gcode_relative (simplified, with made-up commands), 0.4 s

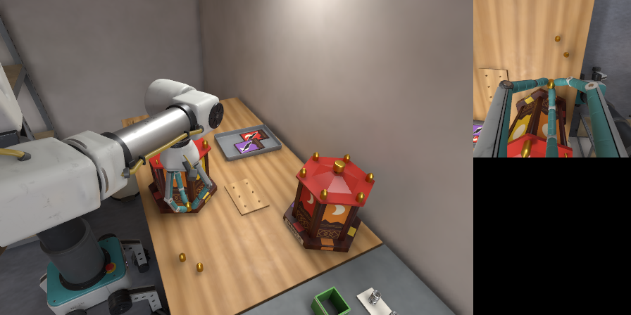R 374 -366 139, 1 0 -100, -87 50 0, 12, tips 0 -15 199, 9 5 199, -10 6 199. Camera 254 -837 674, 38 68 -63, 88 -48 1

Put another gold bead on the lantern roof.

G91 G1 X-13.8 Y65.5 Z58.5 A0.0 B0.0 C0.0 S0.0
